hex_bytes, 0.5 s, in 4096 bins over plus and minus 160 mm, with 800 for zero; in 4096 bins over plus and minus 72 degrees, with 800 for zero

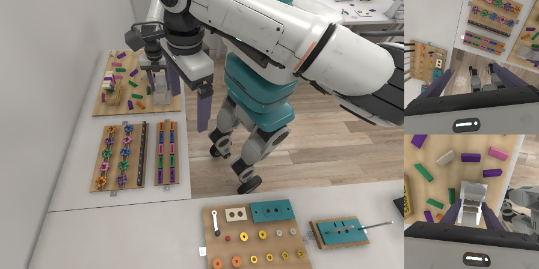R -184 642 708, 0 100 0, 99 0 10, 61. L -27 364 329, 0 100 0, -52 0 86, 128. Base. Camera 1532, 2 83 56, 100 -2 0

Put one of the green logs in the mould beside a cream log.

73A57854F7F08C7908850800800800800800800000800800800
